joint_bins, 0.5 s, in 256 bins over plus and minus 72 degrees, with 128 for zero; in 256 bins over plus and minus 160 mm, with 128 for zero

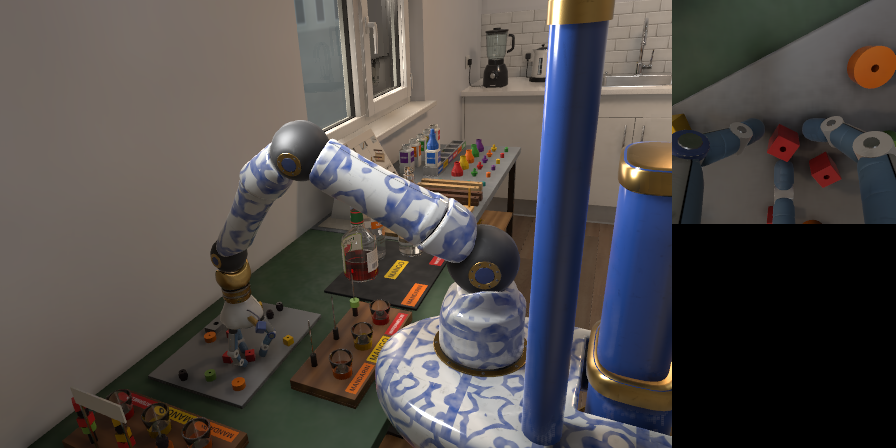R joints -17 51 -16 94 20 38 -46, 559 46 27, 0 -1 -100, 81 59 0, 38, tips 0 -27 146, 23 13 147, -23 13 146. Torso joints 535. Base. Camera -103 709 707, 48 -79 -39, -87 -48 -9

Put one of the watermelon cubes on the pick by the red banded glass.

128 128 128 128 128 128 128 45 128 134 128 122 125 128 133 126 128 128 128 128 128
